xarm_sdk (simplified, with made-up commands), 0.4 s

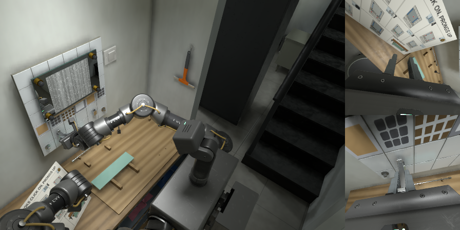R 715 56 322, 82 -5 -57, -5 -100 1, 14. L 466 238 267, 41 -11 -91, 61 -70 36, 30. Base. Camera -57 506 1315, 31 -64 -70, -84 -54 12
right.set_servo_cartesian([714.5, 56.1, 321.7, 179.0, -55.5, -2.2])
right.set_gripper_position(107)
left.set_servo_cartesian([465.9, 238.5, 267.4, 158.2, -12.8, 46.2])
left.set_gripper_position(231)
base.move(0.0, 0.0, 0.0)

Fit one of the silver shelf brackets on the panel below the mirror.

right.set_servo_cartesian([716.1, 56.2, 320.5, 179.1, -55.5, -2.3])
right.set_gripper_position(277)
left.set_servo_cartesian([466.7, 238.6, 267.0, 158.3, -12.8, 46.2])
